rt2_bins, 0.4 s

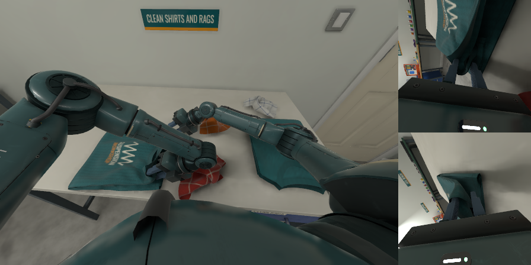R 550 6 852, 22 79 -57, -16 -55 -82, 29. L 357 75 847, 22 79 -57, -16 -55 -82, 29. Base. Head -14 46. Camera 107 -20 1278, 68 -17 -72, -25 -97 0

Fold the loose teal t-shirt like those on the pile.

0 124 113 131 117 130 130 184 124 113 132 118 131 128 186 128 128 128 128 128
